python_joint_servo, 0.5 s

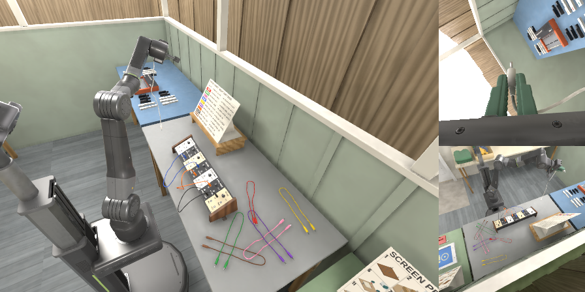R joints -54 28 35 24 50 -90, 473 585 622, 27 90 -33, -46 -18 -87, 10. Torso joints 461. Base. Camera 164 -660 1012, 37 66 -65, 88 -47 2
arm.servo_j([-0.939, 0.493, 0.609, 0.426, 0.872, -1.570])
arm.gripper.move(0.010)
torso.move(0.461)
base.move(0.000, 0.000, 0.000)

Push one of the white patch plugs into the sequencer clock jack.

arm.servo_j([-0.915, 0.486, 0.849, 0.424, 0.987, -1.673])
arm.gripper.move(0.000)
